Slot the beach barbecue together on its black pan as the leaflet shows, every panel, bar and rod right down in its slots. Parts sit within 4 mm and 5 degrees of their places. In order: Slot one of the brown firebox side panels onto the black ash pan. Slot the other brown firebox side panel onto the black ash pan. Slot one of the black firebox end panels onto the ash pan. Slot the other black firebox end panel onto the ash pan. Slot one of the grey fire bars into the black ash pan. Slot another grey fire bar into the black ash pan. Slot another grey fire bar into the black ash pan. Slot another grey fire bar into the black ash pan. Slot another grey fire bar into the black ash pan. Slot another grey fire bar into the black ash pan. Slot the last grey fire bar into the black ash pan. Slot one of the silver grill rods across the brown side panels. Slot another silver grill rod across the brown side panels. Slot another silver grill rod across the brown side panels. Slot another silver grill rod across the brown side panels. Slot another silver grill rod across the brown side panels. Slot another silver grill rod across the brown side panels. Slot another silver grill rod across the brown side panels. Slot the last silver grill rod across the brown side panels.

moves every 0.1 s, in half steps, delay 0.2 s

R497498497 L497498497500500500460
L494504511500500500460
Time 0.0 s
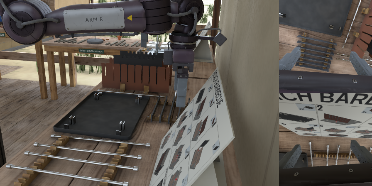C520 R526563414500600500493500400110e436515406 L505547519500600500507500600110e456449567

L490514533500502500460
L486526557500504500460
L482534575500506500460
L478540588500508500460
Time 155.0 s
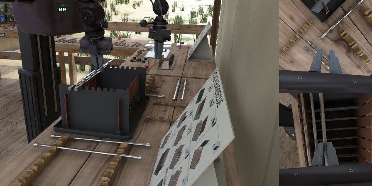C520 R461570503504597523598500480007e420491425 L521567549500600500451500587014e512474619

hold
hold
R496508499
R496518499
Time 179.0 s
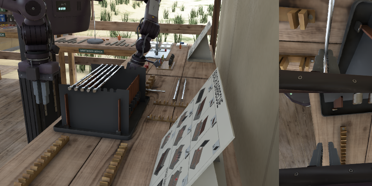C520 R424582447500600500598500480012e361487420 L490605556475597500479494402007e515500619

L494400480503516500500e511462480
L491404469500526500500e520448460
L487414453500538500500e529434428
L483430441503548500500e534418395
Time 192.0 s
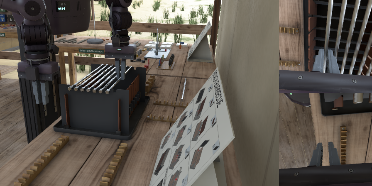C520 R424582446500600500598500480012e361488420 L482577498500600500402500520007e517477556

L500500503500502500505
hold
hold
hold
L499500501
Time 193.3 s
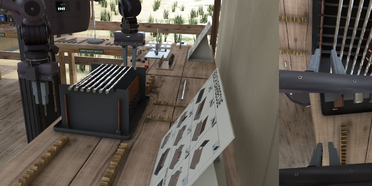C520 R424582446500600500598500480012e361488420 L493566509500600500402500521022e520472569

L572514580e500516593
L572516580e495518593
L574518582e488516586
L574520582
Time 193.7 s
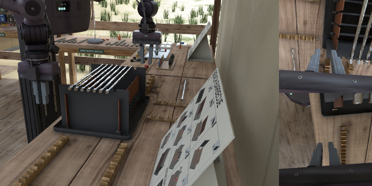C520 R424582446500600500598500480012e361488420 L509568527500600500402500521022e521473592

L574520582
L571520582
L571520582
L572520580
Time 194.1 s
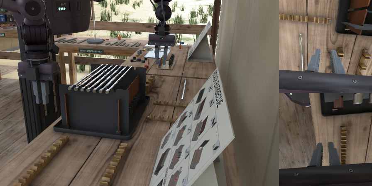C520 R424582447500600500598500480012e361488420 L526573544500600500402500521022e517478611

L572520578e482514535
L571522579
L570522578
L567524578
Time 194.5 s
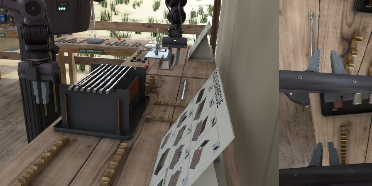C520 R424582447500600500598500480012e361488420 L542578562500600500402500521022e512483623

L557522565
L541520547e500514503
L523512525e504514496
L507504510
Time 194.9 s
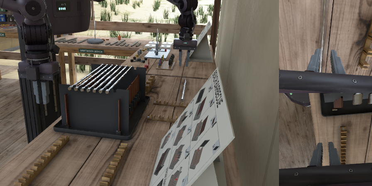C520 R424582447500600500598500480012e361488420 L556583578500600500402500521022e509486628

hold
hold
hold
hold
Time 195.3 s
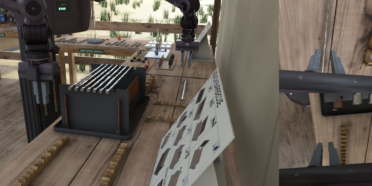C520 R424582447500600500598500480012e361488420 L558585580500600500402500521022e509488628

hold
L497498497
hold
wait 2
L499516501
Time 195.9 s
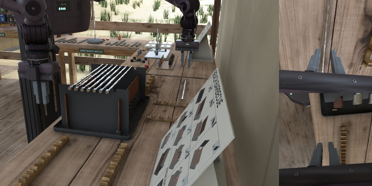C520 R424582447500600500598500480012e361488420 L558585579500600500402500521022e509488628

L499538501
L497560500e514522483
L499574499e517534480
L499582499
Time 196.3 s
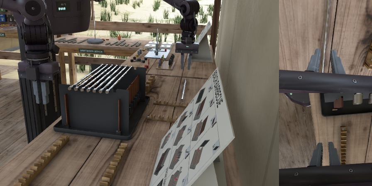C520 R424582447500600500598500480012e361488420 L558589580500600500402500521022e510489627

L499582499
L497568500
L497548500500498500478
L499526501
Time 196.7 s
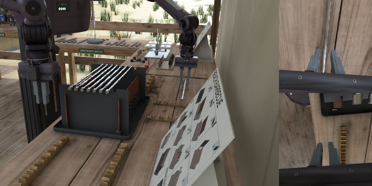C520 R424582447500600500598500480012e361488420 L558607579500600500402500521022e514495622

L499508501499500499500
L497500500
L497498500
hold
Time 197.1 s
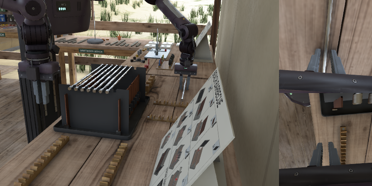C520 R424582447500600500598500480012e361488420 L558614579500600500402500520022e515498619

hold
hold
hold
L499474501
L494452497
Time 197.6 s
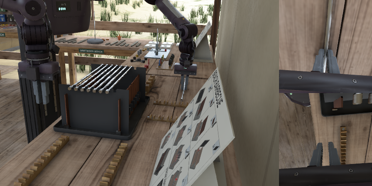C520 R424582447500600500598500480012e361488420 L558614579500600500402500520007e515498619

L479440476
L460436455
L447438439
L439446431
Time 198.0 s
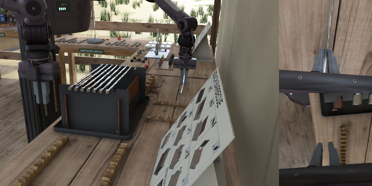C520 R424582447500600500598500480012e361488420 L555604576500600500402500520007e513495623

L435450427e511482477
L436452425
L435454427
L435454427
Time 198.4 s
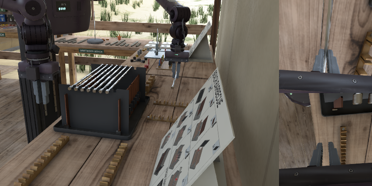C520 R424582447500600500598500480012e361488420 L542592560500600500402500520007e514492622

L435454427
L435456427
L435456427e522470432
L433456425e520454426
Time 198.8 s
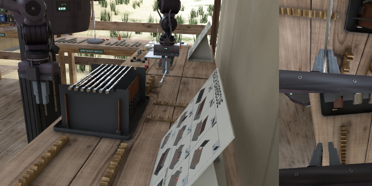C520 R424582447500600500598500480012e361488420 L528583544500600500402500520007e518489614

L433456425e512446417
L435458427e507452414
L435460427e500450412
L433462425e494458410
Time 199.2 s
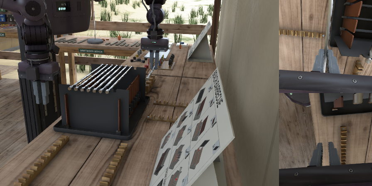C520 R424582446500600500598500480012e361488420 L514573527500600500402500520007e522480598

L433466425e491474410
L433472422e483474407
L433488425e476472405
L440504432e474488412
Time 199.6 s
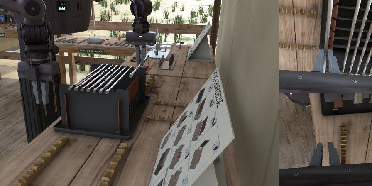C520 R424582446500600500598500480012e361488420 L499566510500600500402500520007e521471578

L459520456499500501500
L480530480
L493520496
hold
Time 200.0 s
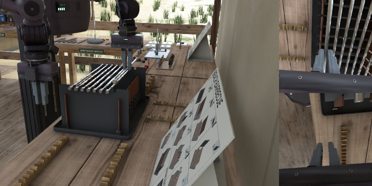C520 R424582446500600500598500480012e361488420 L488568496500600501402500520007e516469560

hold
L500498503
hold
hold
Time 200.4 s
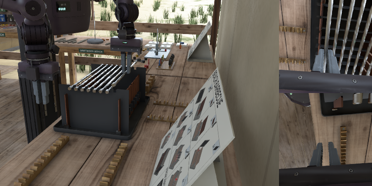C520 R424582446500600500598500480012e361488420 L488570496499600500402499520007e516471558

L501498504
L503500506
hold
hold
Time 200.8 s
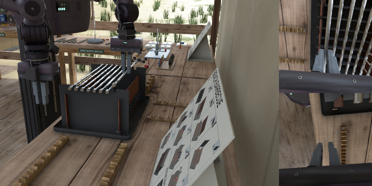C520 R424582446500600500598500480012e361488420 L488570496499600500402499520007e516471558

hold
L497508506
L497518506
L499520504
L499516501
